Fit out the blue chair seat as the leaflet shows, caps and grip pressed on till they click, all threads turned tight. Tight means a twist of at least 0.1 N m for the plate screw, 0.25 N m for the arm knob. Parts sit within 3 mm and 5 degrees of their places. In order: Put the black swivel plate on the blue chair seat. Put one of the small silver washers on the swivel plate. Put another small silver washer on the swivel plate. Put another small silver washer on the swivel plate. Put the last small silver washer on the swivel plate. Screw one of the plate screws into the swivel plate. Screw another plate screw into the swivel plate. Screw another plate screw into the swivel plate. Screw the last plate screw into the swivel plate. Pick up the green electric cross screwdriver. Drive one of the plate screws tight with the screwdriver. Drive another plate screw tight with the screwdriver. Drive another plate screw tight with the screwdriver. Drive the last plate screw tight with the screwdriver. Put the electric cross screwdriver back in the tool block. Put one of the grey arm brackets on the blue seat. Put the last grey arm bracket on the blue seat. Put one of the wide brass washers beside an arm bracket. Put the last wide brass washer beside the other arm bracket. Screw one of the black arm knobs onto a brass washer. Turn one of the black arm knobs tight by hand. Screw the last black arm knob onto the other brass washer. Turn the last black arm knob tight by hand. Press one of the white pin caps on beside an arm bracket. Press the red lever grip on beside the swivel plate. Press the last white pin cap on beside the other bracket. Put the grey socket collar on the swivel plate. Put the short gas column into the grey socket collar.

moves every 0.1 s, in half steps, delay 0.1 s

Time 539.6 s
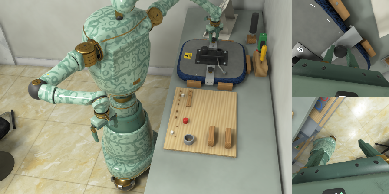C541 R437794522500600500431500428110e367735538 L600824758500600500595500530037e544724750

L500500502500616500500
L500500502502614500500
L500500500502616500500
L500500500502616500500
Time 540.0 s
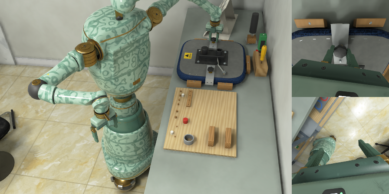C541 R437794522500600500431500428110e366735539 L600824758500600499580500440037e543725752

L500500502502616500500
L500500502502616500500
L500500502502616498500
L500500502502616498500e492510508
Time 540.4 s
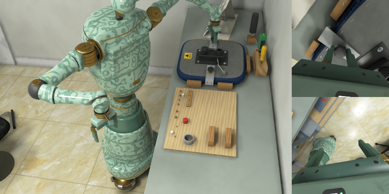C541 R437794522500600500431500428110e367735539 L600824758499600499518499402037e542726752

L500500500502616498500
L500500500502616498500
L500500500502614498500
L500500500502616498500
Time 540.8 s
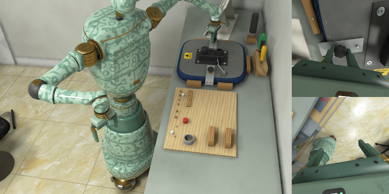C541 R437794522500600500431500428110e366735539 L600824759499600499430499428037e540729754

L500500500502616498500
L500500500502616498500
L500500500502616498500
L500500500502616498500e486512509
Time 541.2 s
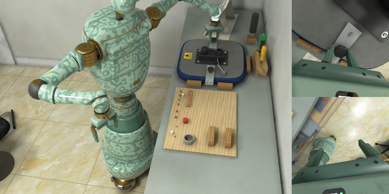C541 R437794522500600500431500428110e366735539 L600824759499600500400499495037e540730754

L500500500500616498500
L500500500500616498500
L500500500500616498500
L500500500500614498500
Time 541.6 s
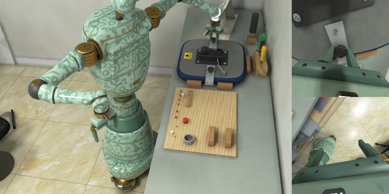C541 R437794522500600500431500428110e366735539 L600824759499600500430499572037e538732755

L498500500500614498500
L498500500500608498500
L498500500500568498500
L498500502500526500500
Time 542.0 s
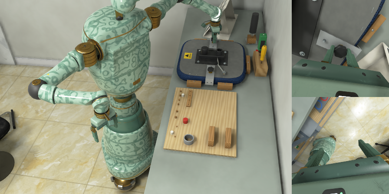C541 R437794522500600500431500428110e366735539 L600824758500600500505500600037e537733756

hold
hold
L498500502500454498511
L498500502500406498500
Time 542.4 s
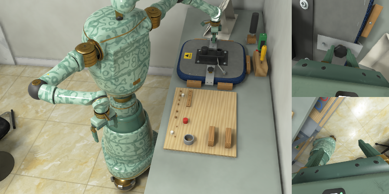C541 R437794522500600500431500428110e366735539 L600824758500600500517500599037e537734756

L500500500498386500500e502498498
L500500498498386500500
L502500498500386500500
L500500500500386500500
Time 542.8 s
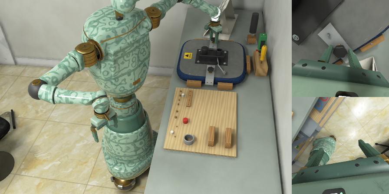C541 R437794522500600500431500428110e367735538 L600824759500600500437500578048e538732755

L500498500500386500500
L500498502500388500500
L498500500500388500500
L498500500500386498500
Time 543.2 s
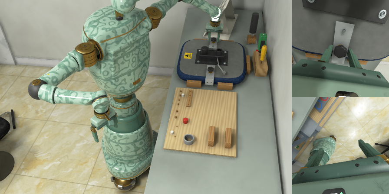C541 R437794522500600500431500428110e366735539 L600824759499600500401499516048e539730754

L500498500498386498500
L500498500498386500500
L500500500498386500500e502498498
L500500500500386500500
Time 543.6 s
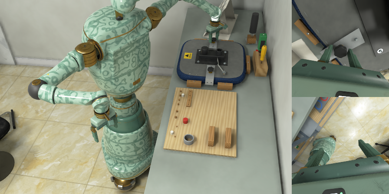C541 R437794522500600500431500428110e366735539 L600824759500600500422500438048e540728754

L500498500500386500500
L500498500498386500500
L500500500498388500500
L500500500500386500500
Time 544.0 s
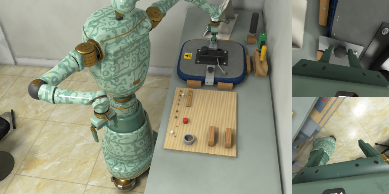C541 R437794522500600500431500428110e367735538 L600824759500600500504500400048e542727752

L500500500500386500500
L500498500498394500500
L500498500498434498500
L498500500500474500500
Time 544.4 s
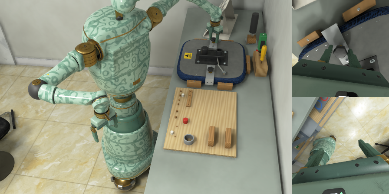C541 R437794522500600500431500428110e367735538 L600824759500600499573500431048e543725751

hold
hold
L500498500500546500460
L500498500500590500460
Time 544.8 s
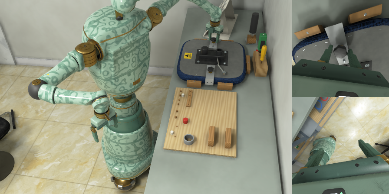C541 R437794522500600500431500428110e367735538 L600824759500600500576500435048e543725751

L500500500500608500460
L500500500500610500490e492512508
L500500500502610500490
L500500500502610500490
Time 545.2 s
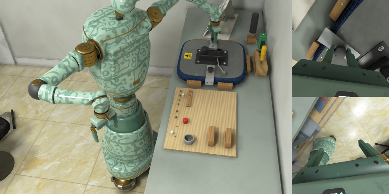C541 R437794522500600500431500428110e366735539 L600824758499600500515500401038e542727752

L500500502502610500500
L500500502502610500500
L500500502502608500500
L500500500502608498500
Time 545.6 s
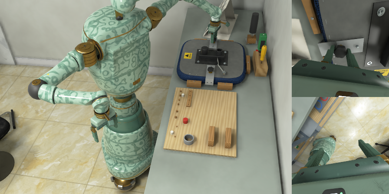C541 R437794522500600500431500428110e367735539 L600824758499600500439499421038e541728753

L500500500502610498500
L500500500502610498500e492512508
L500500500502610498500
L500500502502610498500
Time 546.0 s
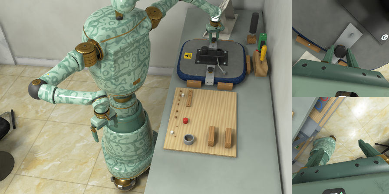C541 R437794522500600500431500428110e367735538 L600824758499600500400499498038e539731755

L500500502502610498500
L500500502502610498500
L500500502502608498500
L500500502502600498500
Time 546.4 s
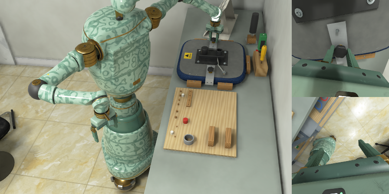C541 R437794522500600500431500428110e366735539 L600824758499600500423499564038e539732755

L500500500500566498500
hold
hold
hold
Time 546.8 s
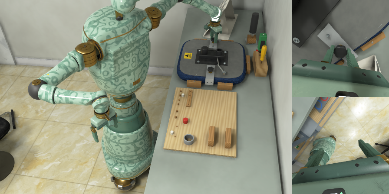C541 R437794522500600500431500428110e366735539 L600824758500600500460500592038e538732755

L500500502500504500515
hold
L500500500
L500500498500500498500
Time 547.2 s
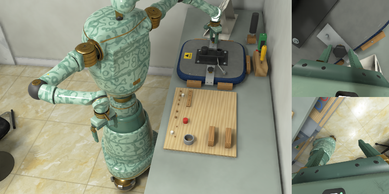C541 R437794522500600500431500428110e366735539 L600824759500600500462499592053e538732755

L500488500
L500470500
L500452494e477494513
L501436482500502500500
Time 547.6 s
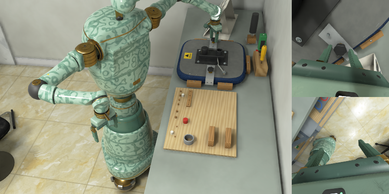C541 R437794522500600500431500428110e366735539 L600819758500600501462500592053e535731757

L504432452500504500500
L507440416500508502500
L511454386500510502500
L507470372500512500500
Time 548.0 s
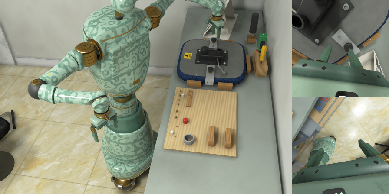C541 R437794522500600500431500428110e367735539 L602807746500600501465500594053e534729758

L499484368498512500500
L491494368498514500500
L485500369498514500500
L477504371500514502500
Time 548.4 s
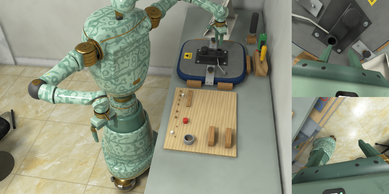C541 R437794522500600500431500428110e367735538 L600804715501600500476500597053e542729753

L469506375500514502500
L461506374498514500500
L451506378498514500500
L443506382498514500500
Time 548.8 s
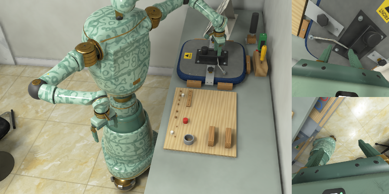C541 R437794522500600500431500428110e367735538 L592805688501600501486499599053e551733745

L435506385500514500500
L428504391500514500500
L420506397498514502500
L414506402498512502500e541522438
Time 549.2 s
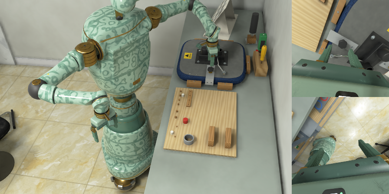C541 R437794522500600500431500428110e367735538 L577807665501600500496500600053e560740734

L408510410500512500500
L404514414500514500500
L399524420498514502500
L397534426498512502500
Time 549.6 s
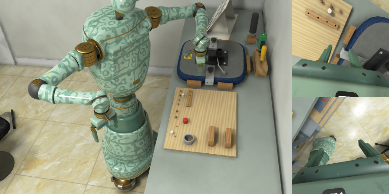C541 R437794522500600500431500428110e367735538 L560809648501600501505499600053e566744722

L404552438500510500500
L414572448500508502500
L435576463498506502500
L465568483
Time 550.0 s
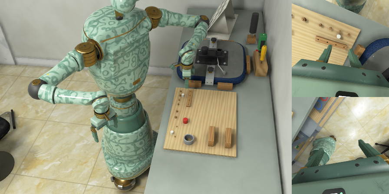C541 R437794521500600500431500428110e367735538 L539823635500600501512499599053e569757700

L486550495
L496524500
L500504500500502500500
hold
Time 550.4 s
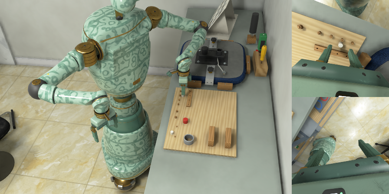C541 R437794522500600500431500428110e367735539 L537830635500600500513500599053e568762699

L500498500500500500500
L500500502500500500477
hold
hold
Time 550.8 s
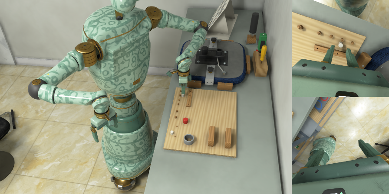C541 R437794522500600500431500428110e367735539 L537830635500600500513500599030e568762698

hold
L500508500
L498524500
L496536502
L496540502
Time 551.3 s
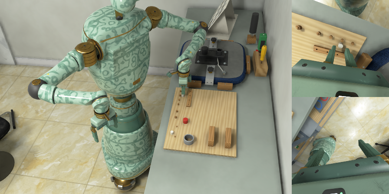C541 R437794522500600500431500428110e367735539 L537832635500600500513500599030e568763698

L498530500
L498514500
hold
hold
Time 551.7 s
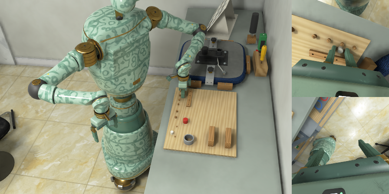C541 R437794522500600500431500428110e367735539 L536839635500600500513500599030e566766698

hold
L500498500500498500471
hold
L500500500
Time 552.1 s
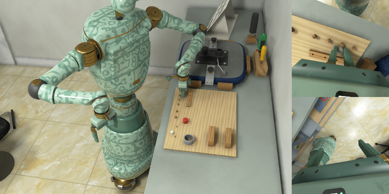C541 R437794522500600500431500428110e367735539 L536838635500600500513500599016e566766698

hold
L504492504
L508478506
L523464515
L545456530500498500500
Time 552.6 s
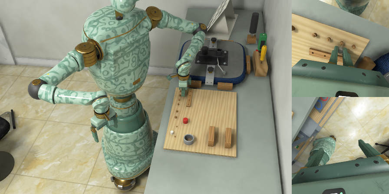C541 R437794522500600500431500428110e367735539 L537837635500600500513500599016e567765699

L562452543500496500500
L572452547500496500500
L564458543500496500500
L549468534
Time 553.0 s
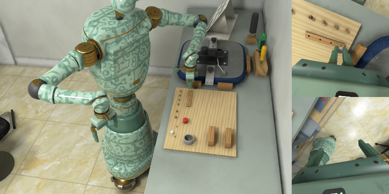C541 R437794522500600500431500428110e367735539 L549827643500600500510500599016e568755711

L531480521
L514490509
hold
hold
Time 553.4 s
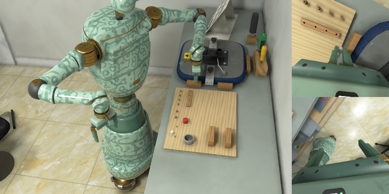C541 R437794522500600500431500428110e366735539 L557822648500600500509500600016e567751718

L500500500500498500500 B500499499
B504495493
B511487482
B517478470
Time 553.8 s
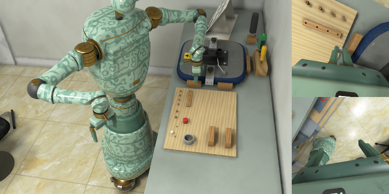C541 R435794521500600500430500429110e366735538 L556822645500600499510501600016e567751716

B520473464
B520473465
B516479471
B509488483
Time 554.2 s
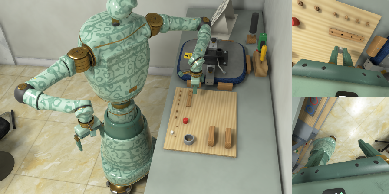C541 R419795507500600500423501436110e353735533 L552822619500600500520500598016e570751691

hold
hold
L500500504
hold
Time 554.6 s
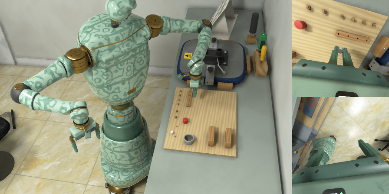C541 R416794506500600500422500438110e349735532 L552822615500600500521500598016e571751683

hold
hold
hold
hold
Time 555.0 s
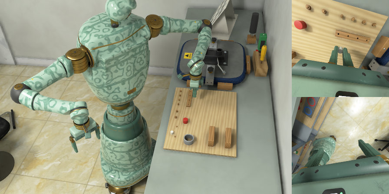C541 R416794506500600500422500438110e349735532 L552822615500600500521500598016e571751683

hold
L520492520
L542484546500498500500
L561474573500496500500
L573466594500494500500
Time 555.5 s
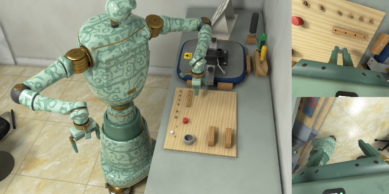C541 R416794506500600500422500438110e349735532 L557820621500600500521500598016e569746693

L576462608500494500500
L573462614502494500500
L565464617502494500500
L557466621502494500500
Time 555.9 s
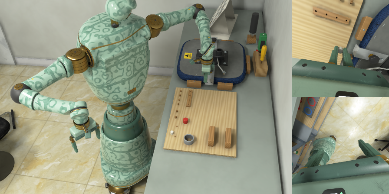C541 R416794506500600500422500438110e349735532 L573812644500600500516500599016e558733713

L548470628502494500500e429452575
L538478631500494500500
L528498628500494500500
L521518623502494500500
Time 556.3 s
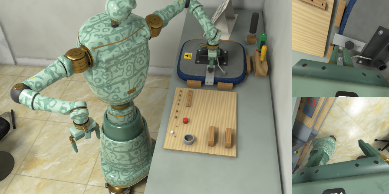C541 R416794506500600500422500438110e349735532 L582807667500600499512501599016e547726725

L514536587
L506544548
L502532518
L501512506
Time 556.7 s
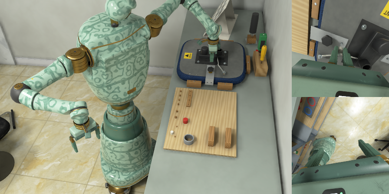C541 R416794506500600500422500438110e349735532 L585815686499600500509500600016e540723729

hold
hold
L498522498e506512497
L498544498e513518493
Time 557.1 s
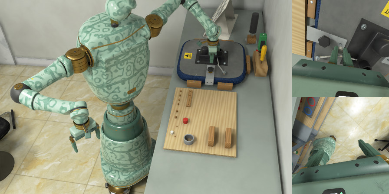C541 R416794506500600500422500438110e349735532 L585815687500600500509500600016e540723729

L500542498
L500526500
hold
L498502502
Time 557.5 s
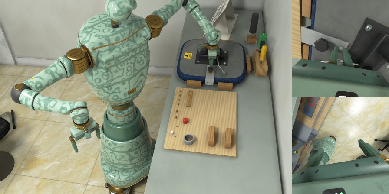C541 R416794506500600500422500438110e349735532 L585823686500600500509500600016e543726728

hold
L500500500
hold
L500506500
L500510500
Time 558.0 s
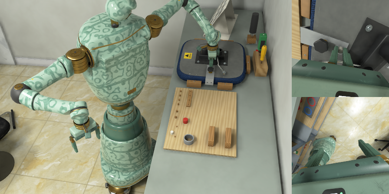C541 R416794506500600500422500438110e349735532 L585824686500600500509500600016e543726727

L500512500
L500512500
L498518500
L498522500500500500500
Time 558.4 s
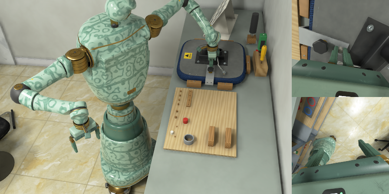C541 R416794506500600500422500438110e349735532 L585825686500600500509500600016e544727727

hold
hold
hold
L498516500
L498510500
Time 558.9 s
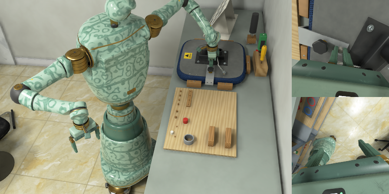C541 R416795506500600500422501438110e349735532 L585825686501600500509500600016e544726727

L498502500
L498498500
L498496500
hold
hold
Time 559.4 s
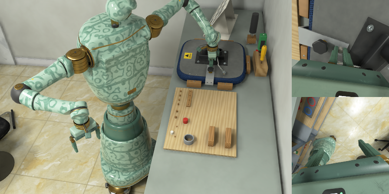C541 R416794506500600500422500438110e349735532 L585825686500600500509500600016e544726727

L498498500
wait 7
L500498500500500500511
hold
hold
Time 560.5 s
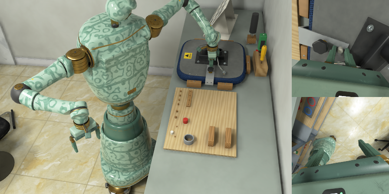C541 R416794506500600500422500438110e349735532 L585825686500600500509500600027e544726727

hold
L500496500
L498476500
L497456492
L491442467
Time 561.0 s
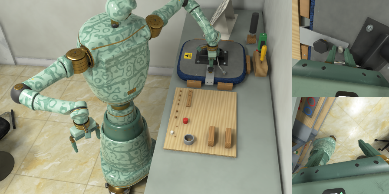C541 R416794506500600500422500438110e349735532 L585823686500600500509500600027e543725728

L486440435
L479458405
L472480386
L467500377
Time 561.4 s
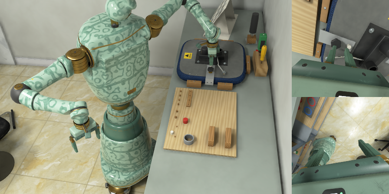C541 R416794506500600500422500438110e349735532 L582812674501600500509500600027e544724726

L463510377
L459518379
L455522382
L453522384498498500500
